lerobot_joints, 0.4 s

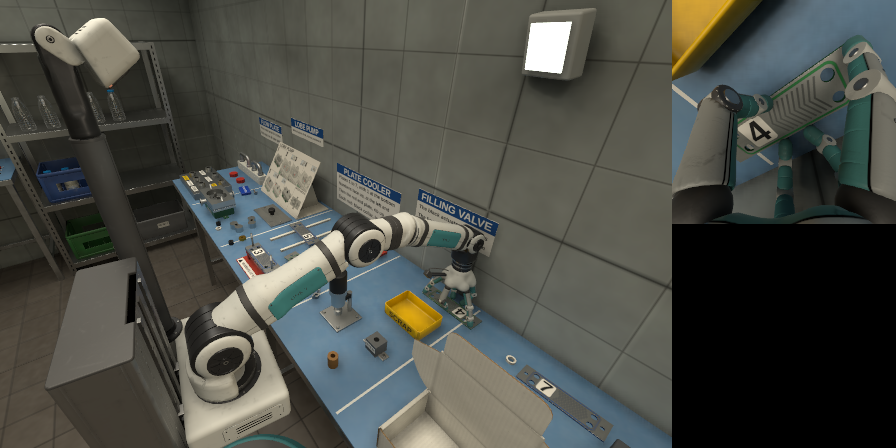R joints -1 61 52 0 67 -5, 775 18 16, 0 0 -100, 99 11 0, 50, tips 0 -33 146, 90 -29 145, 18 28 146, -18 28 146, -90 -29 145. Torso joints 645. Base. Camera 69 -504 786, 40 76 -51, 89 -46 0
{"j1.pos": -1.4, "j2.pos": 60.8, "j3.pos": 52.0, "j4.pos": 0.0, "j5.pos": 67.3, "j6.pos": -5.2, "grip.pos": 31, "thumb_x.pos": 0.0, "thumb_y.pos": -32.7, "thumb_z.pos": 145.6, "index_x.pos": 90.1, "index_y.pos": -29.5, "index_z.pos": 144.8, "middle_x.pos": 18.2, "middle_y.pos": 27.5, "middle_z.pos": 145.8, "ring_x.pos": -17.5, "ring_y.pos": 27.6, "ring_z.pos": 145.9, "little_x.pos": -89.8, "little_y.pos": -28.9, "little_z.pos": 145.3, "t1.pos": 644.5, "forward.pos": 0.0, "left.pos": 0.0, "turn_left.pos": 0.0}

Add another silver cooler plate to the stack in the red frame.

{"j1.pos": -1.4, "j2.pos": 59.2, "j3.pos": 52.5, "j4.pos": 0.0, "j5.pos": 68.2, "j6.pos": -5.2, "grip.pos": 22, "thumb_x.pos": 0.0, "thumb_y.pos": -25.2, "thumb_z.pos": 143.2, "index_x.pos": 90.3, "index_y.pos": -29.6, "index_z.pos": 144.7, "middle_x.pos": 16.3, "middle_y.pos": 22.0, "middle_z.pos": 144.0, "ring_x.pos": -15.1, "ring_y.pos": 21.1, "ring_z.pos": 144.0, "little_x.pos": -89.9, "little_y.pos": -29.0, "little_z.pos": 144.9, "t1.pos": 644.4, "forward.pos": 0.0, "left.pos": 0.1, "turn_left.pos": 0.0}
